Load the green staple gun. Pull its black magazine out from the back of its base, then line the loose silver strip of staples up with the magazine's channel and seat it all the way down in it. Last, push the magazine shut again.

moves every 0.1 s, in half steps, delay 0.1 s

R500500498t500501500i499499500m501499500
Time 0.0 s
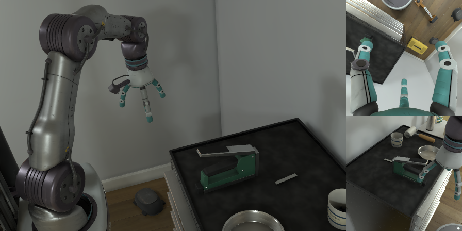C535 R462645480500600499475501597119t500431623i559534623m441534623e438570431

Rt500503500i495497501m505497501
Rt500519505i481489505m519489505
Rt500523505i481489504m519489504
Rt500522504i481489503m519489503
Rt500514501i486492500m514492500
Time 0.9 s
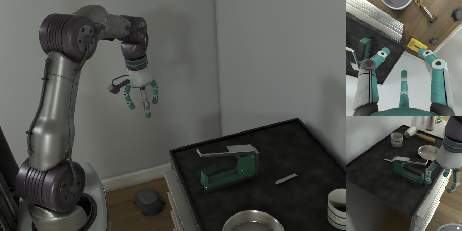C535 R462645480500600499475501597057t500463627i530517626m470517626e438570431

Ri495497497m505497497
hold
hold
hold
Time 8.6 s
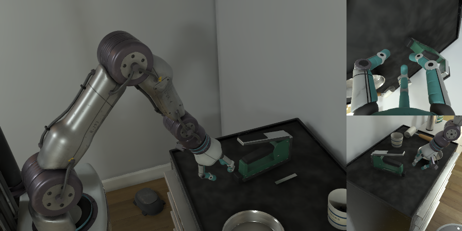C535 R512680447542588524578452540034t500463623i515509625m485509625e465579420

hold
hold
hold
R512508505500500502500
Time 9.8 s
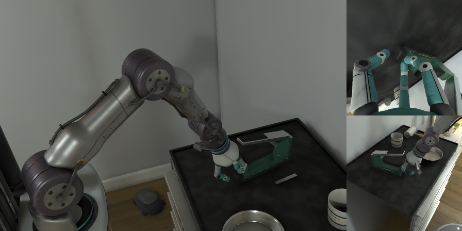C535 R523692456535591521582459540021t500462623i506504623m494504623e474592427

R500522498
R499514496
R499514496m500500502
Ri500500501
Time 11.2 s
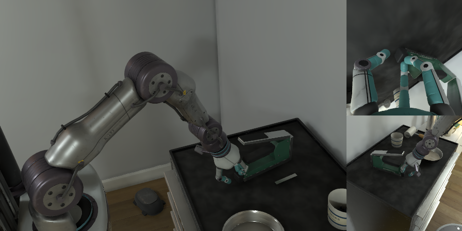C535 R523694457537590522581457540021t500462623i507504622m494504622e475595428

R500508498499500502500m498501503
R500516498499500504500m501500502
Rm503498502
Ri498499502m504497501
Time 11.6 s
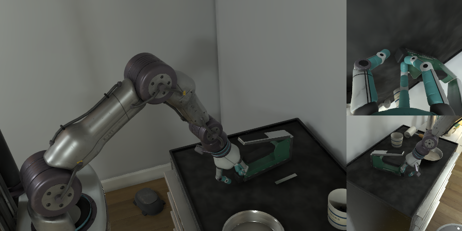C535 R523694457537590522581458540021t500462623i506504623m494504622e476595428

Rm505497501
R504502499500500500500m503498501
Ri498499500m501499501
Ri498499498m499500500
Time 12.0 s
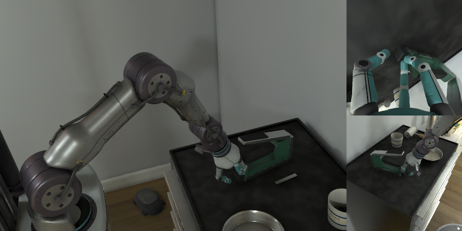C535 R524694457537590522581457540019t500462623i506503625m496502624e475595428

Ri499499497m497502499
R500506498i499500498m492504500
R498502499m492504500
R498504499500500502500m492504500
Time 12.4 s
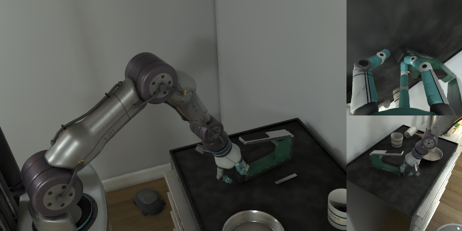C535 R524694457537590522581457540021t500462623i506503623m493504623e475595428

R498508499499500504500m495503501
R496510499m498501502
Ri501501501m504498502
Ri502501502m508496500
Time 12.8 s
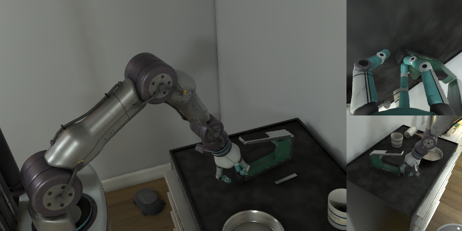C535 R523694457536591522582458540023t500462623i505503622m490506623e475595428

R499510496i503502503
Ri501501501m508496499
R496514499m508495499
R496518499i499499498m509495498
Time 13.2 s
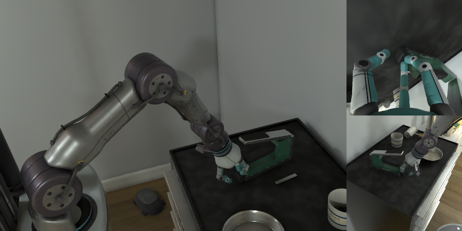C535 R524694457536591522582458540022t500462623i507504624m494504624e475595428

R500500500500500500500i498499498m508495497
R500500500m505497496
Ri498499499m500500498
Rm496502499
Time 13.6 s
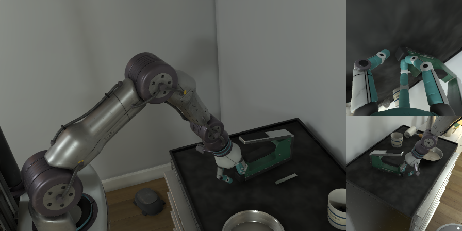C535 R524694457536591522581458540019t500462623i507504624m498501623e475595428

hold
Rm498501501
R498496499
R496492499500500502500
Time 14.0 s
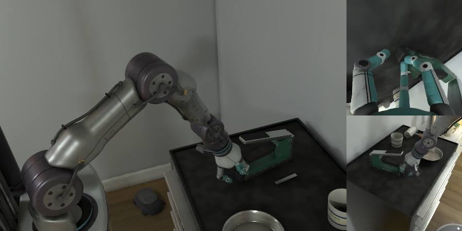C535 R524694457536591522582458540021t500462623i507504623m494503623e475595428

R497492497
hold
R499498496
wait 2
R499510496
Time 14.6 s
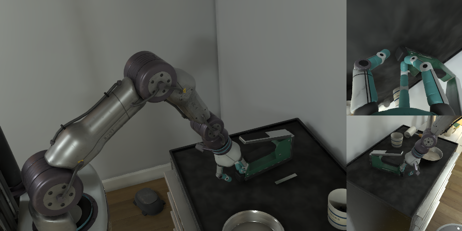C535 R524693457536591521582459540021t500462623i506504623m494503624e475594428

R499522496
R501518498
Rm499501501
Rm498501502
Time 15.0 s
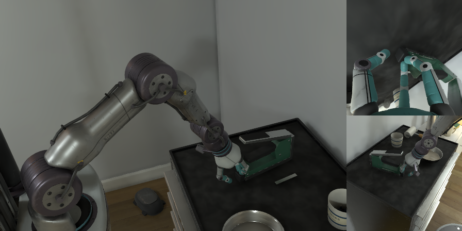C535 R524694457536591522581458540020t500462623i506504623m495503622e476595428

Ri498499500m497502502
Rm496502503
R498516499m496503504
Ri497498500
R500520498m495503504
hold
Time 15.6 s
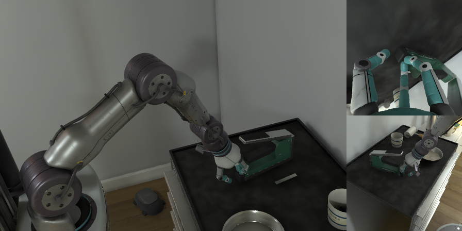C535 R524694457537590522581457539020t500462623i506503623m495503623e476595428

R504502499500500500500i500500499m499501500
hold
R504502499m499501500
hold
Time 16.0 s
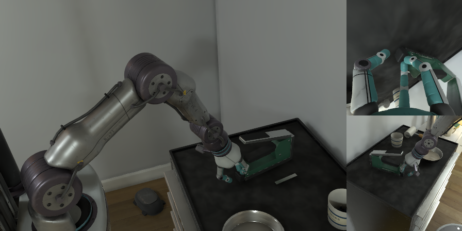C535 R524694457537590522581457539020t500462623i506503623m494503623e475595428

hold
R497510497499500502500
R495520495499500504500m500500501
R488522493m501500501
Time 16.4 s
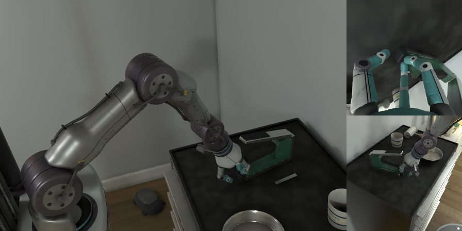C535 R525694458537590522581457540021t500462623i506504623m494504622e476595428

R481522490i499500501m501499502
R504500499500500500500m503498502
Ri498499501m504498501
hold
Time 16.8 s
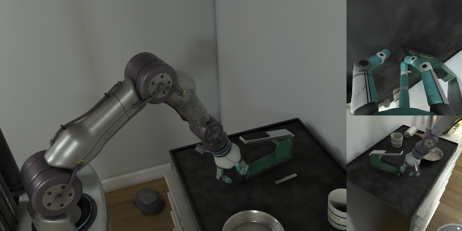C535 R525694457538590522581456539020t500462623i506504624m495503624e475595428

R500504500i499499499m501499499
Ri500500499m500500498
Rm497502499
R497502497m495503499
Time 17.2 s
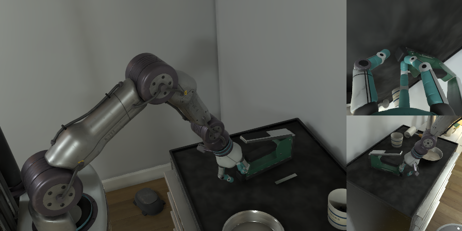C535 R525694458537590522581456539020t500462623i506504624m495503623e476595428

R497496497499500502500m496502499
R497490497497500505500i499499499m498501500
R498500499499500504500m502499500
R498524499
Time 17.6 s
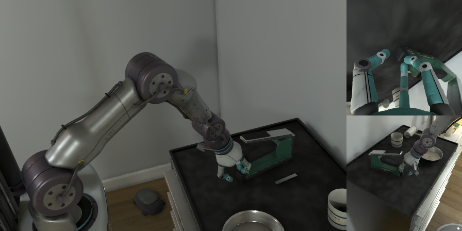C535 R525693458535591521582459540023t500462623i506503623m491505623e475595428

R492528494
R501500498500500500500i501501502m503498501
Ri502501502m506496500
Ri501501502m507496500
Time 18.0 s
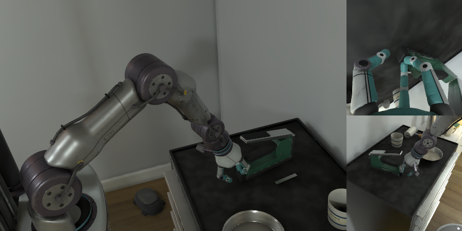C535 R525694458536591522582458540021t500462623i506504623m493504623e476596428

Ri500500501m503498501
R497502497i499499499m501500500
Rm497502500
Rm494503500
R499508496m492504500
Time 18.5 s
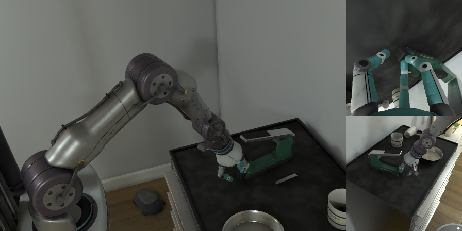C535 R525694458536591522582458540020t500462623i507504624m496502623e476596428

R499512496499500502500m492505500
R497512495i497498499m493504501
R496514493m498501501
R494514491i496497500m504497502
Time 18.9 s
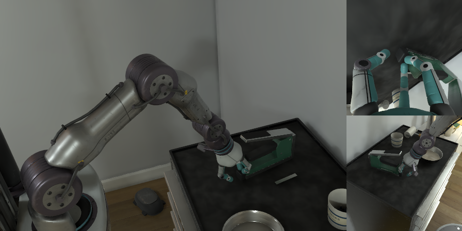C535 R525694459536591522582458540025t500462623i507504623m490506622e476596429

R489514490i495497500m508496500
R487514487499500502500i494497500m508496500
R483514488i493496499m509495499
R502500501500500500500i492495497m509495497
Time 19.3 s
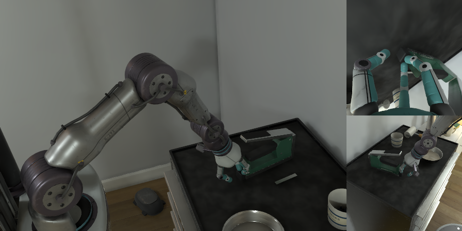C535 R524694458536590522582457539025t500462623i507504625m490506626e475595428

Ri491495495
Ri497498496
Ri501500498m507496497
Ri502501500
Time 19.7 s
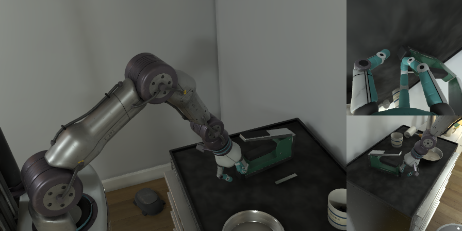C535 R524694458537590522582457539019t500462623i503502623m493504625e475595428

R497496497i502501501
R488482495
R483470496502504501500
R482472502505512505500
